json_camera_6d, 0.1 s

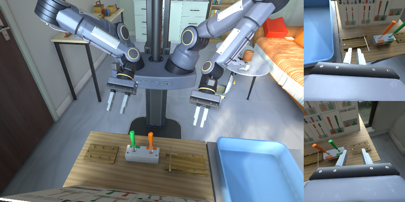R -139 32 688, -23 96 -17, -95 -19 24, 44. L 180 86 684, -29 95 -16, -93 -23 29, 15. Base. Camera 1401, 0 -78 -62
{"right": {"position": [-0.139, 0.032, 0.688], "rotation": [-0.200, -0.215, -0.956, -0.952, -0.189, 0.242], "gripper": 0.044}, "left": {"position": [0.180, 0.086, 0.684], "rotation": [-0.240, -0.229, -0.944, -0.928, -0.233, 0.292], "gripper": 0.015}, "base": [0.000, 0.000, 0.000]}

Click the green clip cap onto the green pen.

{"done": true}
